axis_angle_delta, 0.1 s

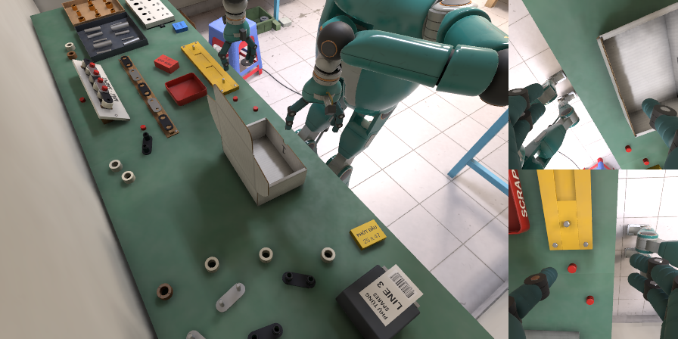R 390 -214 116, 1 0 -100, -100 -1 -1, 77, tips 0 -48 145, 12 47 147, -12 46 147. L 412 195 174, 5 -1 -100, 86 -50 5, 106, tips 0 62 145, 12 -61 147, -12 -61 147. Base. Camera 841 567 751, -32 -48 -82, -83 56 -1

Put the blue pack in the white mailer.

right position: 0.0 0.0 0.0; gripper: 7.8; thumb: 0.0 0.0 0.0; index: 0.0 0.0 0.0; middle: 0.0 0.0 0.0
left position: 0.0 0.0 0.0; gripper: 10.6; thumb: 0.0 0.0 0.0; index: 0.0 0.0 0.0; middle: 0.0 -0.1 0.0
base: 0.0 -3.2 0.0
